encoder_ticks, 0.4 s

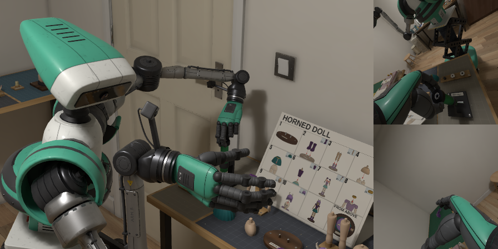R joints 48 35 31 135 22 -96 97, 453 -441 543, 97 24 -3, 24 -97 -5, 96, tips 15 -12 123, 21 106 124, 4 106 125, -13 107 122, -28 104 102. L joints 116 62 -119 59 136 -100 -122, 482 445 167, 2 -1 -100, 42 91 0, 29, tips 16 -23 124, 23 -67 125, 6 -66 126, -10 -42 56, -22 -42 51. Torso joints 202. Base. Camera 320 -1278 1003, 2 91 -41, 100 -2 0
2597,2444,2403,3589,2303,953,3146,96,15,-12,123,21,106,124,4,106,125,-13,107,122,-28,104,102,3368,2757,691,2714,3596,907,662,29,16,-23,124,23,-67,125,6,-66,126,-10,-42,56,-22,-42,51,202,0,0,2048

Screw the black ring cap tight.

2598,2444,2401,3590,2303,951,3147,96,15,-12,123,21,106,124,4,106,125,-13,107,122,-28,104,102,3343,2706,703,2664,3558,831,535,14,15,-53,114,21,-49,119,6,-49,118,-11,-43,56,-21,-41,52,202,0,0,2048
